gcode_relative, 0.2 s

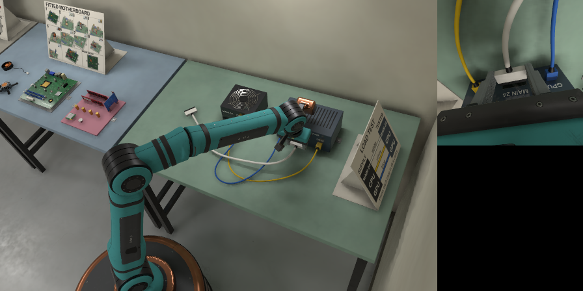R 826 -95 54, 23 11 -97, -42 91 0, 53. Base. Camera 200 -759 1227, 27 57 -78, 80 -58 -15

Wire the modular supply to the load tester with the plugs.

G91 G1 X0.0 Y0.0 Z0.0 A0.0 B0.0 C0.0 S43.1
